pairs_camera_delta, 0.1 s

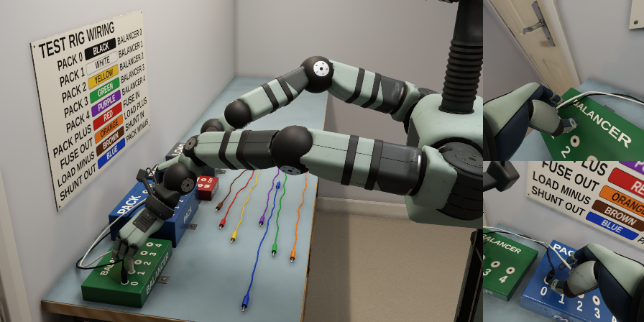R -189 89 1208, -17 99 -2, -93 -15 32, 11, tips 13 22 104, 12 57 105, 6 35 58, -8 34 53. L -252 195 1052, -40 74 54, 45 -36 82, 13, tips 13 -22 104, 13 -58 105, 6 -36 59, -8 -34 54. Base. Camera 678, 1 -92 -40

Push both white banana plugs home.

R: position x=+1 y=+17 z=+6 rotation rx=+0.4 ry=-0.1 rz=+0.0 grip=+1 thumb thumb_x=+0 thumb_y=+0 thumb_z=+0 index index_x=+0 index_y=+0 index_z=+0 middle middle_x=+0 middle_y=+1 middle_z=+4 ring ring_x=+0 ring_y=+0 ring_z=+1 | L: position x=-1 y=+17 z=+8 rotation rx=+0.2 ry=-0.2 rz=-0.1 grip=+1 thumb thumb_x=+0 thumb_y=+0 thumb_z=+0 index index_x=+0 index_y=+1 index_z=+0 middle middle_x=-1 middle_y=-1 middle_z=+4 ring ring_x=+0 ring_y=+0 ring_z=+1 | base forward=+0 left=+0 turn_left=+0.0
